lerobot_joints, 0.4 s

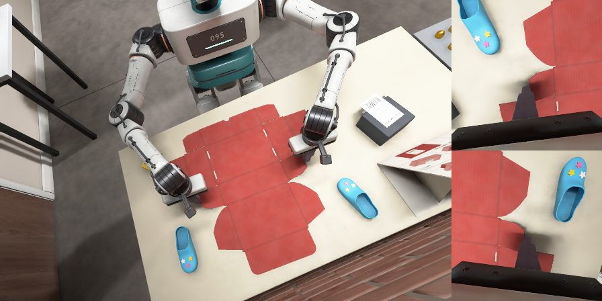R joints 88 26 -74 55 80 -102 24, 606 -242 852, 0 -1 -100, 6 -100 1, 0. L joints 101 22 -101 62 102 -89 43, 583 161 852, 0 1 -100, 6 -100 -1, 0. Torso joints 233. Base. Camera 846 -60 1673, -42 -4 -91, 27 95 -17
{"right_j1.pos": 88.3, "right_j2.pos": 26.0, "right_j3.pos": -74.4, "right_j4.pos": 55.0, "right_j5.pos": 79.6, "right_j6.pos": -101.6, "right_j7.pos": 24.5, "right_grip.pos": 0, "left_j1.pos": 101.1, "left_j2.pos": 21.6, "left_j3.pos": -100.8, "left_j4.pos": 62.4, "left_j5.pos": 102.0, "left_j6.pos": -89.3, "left_j7.pos": 43.2, "left_grip.pos": 0, "t1.pos": 233.3, "forward.pos": 0.0, "left.pos": 0.0, "turn_left.pos": 0.0}

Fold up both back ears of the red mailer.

{"right_j1.pos": 92.0, "right_j2.pos": 19.8, "right_j3.pos": -72.8, "right_j4.pos": 52.6, "right_j5.pos": 80.4, "right_j6.pos": -105.5, "right_j7.pos": 28.4, "right_grip.pos": 0, "left_j1.pos": 103.4, "left_j2.pos": 13.2, "left_j3.pos": -97.9, "left_j4.pos": 54.8, "left_j5.pos": 103.5, "left_j6.pos": -93.7, "left_j7.pos": 44.2, "left_grip.pos": 0, "t1.pos": 232.9, "forward.pos": -0.1, "left.pos": 0.0, "turn_left.pos": 0.0}
